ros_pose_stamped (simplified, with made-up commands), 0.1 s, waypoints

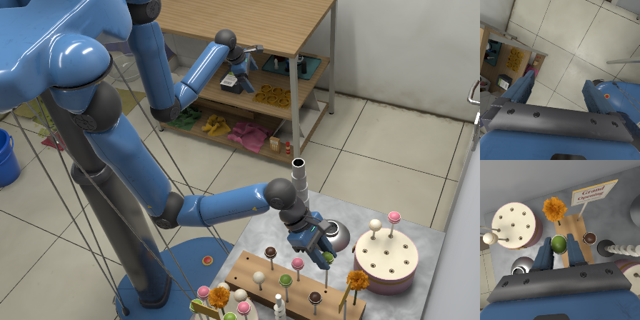R 574 -316 210, 48 -26 -84, -47 -88 0, 28. L 322 499 163, 30 23 -93, -8 -96 -27, 94. Base. Camera 537 -994 1290, -14 68 -72, 99 9 -11
right_pose: {position: {x: 0.5739, y: -0.3158, z: 0.2105}, orientation: {x: 0.929, y: -0.233, z: 0.277, w: 0.071}}
right_gripper: {position: 0.0284}
left_pose: {position: {x: 0.3224, y: 0.4993, z: 0.1626}, orientation: {x: -0.979, y: 0.062, z: -0.146, w: 0.126}}
left_gripper: {position: 0.0940}
base: {forward: 0.0000, left: 0.0000, turn_left: 0.000}

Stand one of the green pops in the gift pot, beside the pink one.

right_pose: {position: {x: 0.6052, y: -0.2981, z: 0.2609}, orientation: {x: 0.930, y: -0.230, z: 0.276, w: 0.071}}
right_gripper: {position: 0.0275}
left_pose: {position: {x: 0.3224, y: 0.4993, z: 0.1628}, orientation: {x: -0.979, y: 0.062, z: -0.146, w: 0.126}}
base: {forward: 0.0001, left: 0.0000, turn_left: 0.000}
